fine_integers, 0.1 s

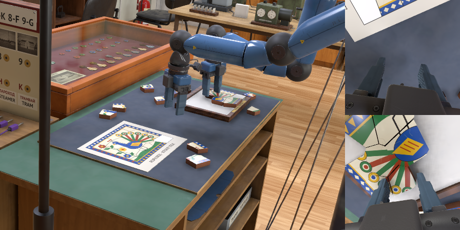R 358 -394 48, -7 -5 -100, 87 49 -9, 51. L 565 -142 76, 0 0 -100, 33 -94 0, 61. Base. Camera 966 1403 687, -23 -90 -37, -97 21 10
35825,-39441,4784,-15580,-26807,1183,5116,56464,-14220,7589,30953,5334,-55,6086,0,0,0

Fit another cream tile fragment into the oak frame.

35812,-39402,4914,-15624,-26881,977,5916,56458,-14219,7594,30953,5334,-54,6086,9,-4,6
